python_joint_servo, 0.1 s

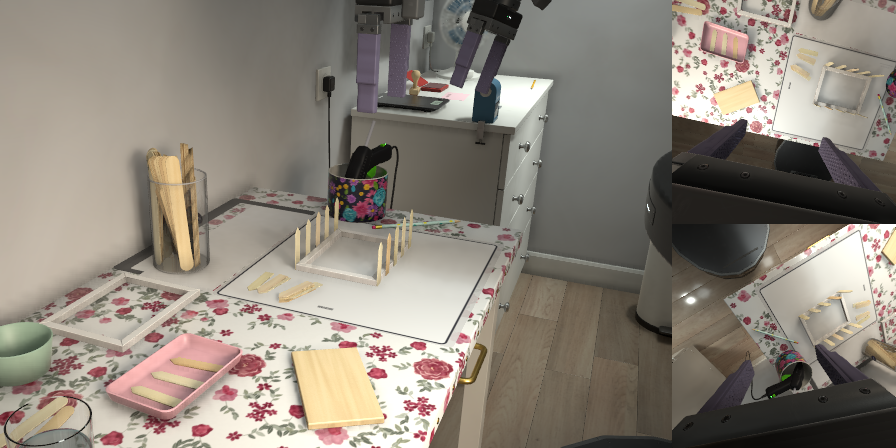R joints -32 12 -15 109 -14 49 41, 507 -87 292, 24 16 -96, 26 94 23, 94. L joints -20 23 -35 76 -6 80 -12, 537 336 336, 0 0 -100, 0 -100 0, 110. Torso joints 547. Camera 241 1235 511, 34 -87 -36, -92 -38 3
right.servo_j([-0.555, 0.208, -0.255, 1.910, -0.251, 0.863, 0.712])
right.gripper.move(0.094)
left.servo_j([-0.343, 0.406, -0.613, 1.326, -0.113, 1.400, -0.206])
left.gripper.move(0.110)
torso.move(0.547)

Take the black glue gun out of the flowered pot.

right.servo_j([-0.525, 0.197, -0.284, 2.000, -0.250, 0.658, 0.773])
right.gripper.move(0.091)
